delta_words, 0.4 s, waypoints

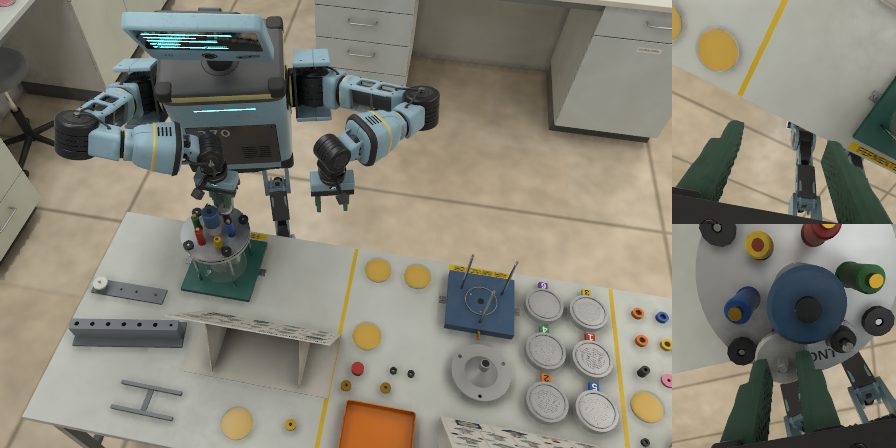R -319 1256 988, 0 100 0, -98 0 19, 20. L -9 1200 933, 0 100 0, -100 0 -7, 60. Base. Camera 1539, 0 81 59, 100 0 0

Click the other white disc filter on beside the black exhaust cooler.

R left 60 up 41 near 17 tipaway 1 ccw 1 open 8 L up 1 B500500500
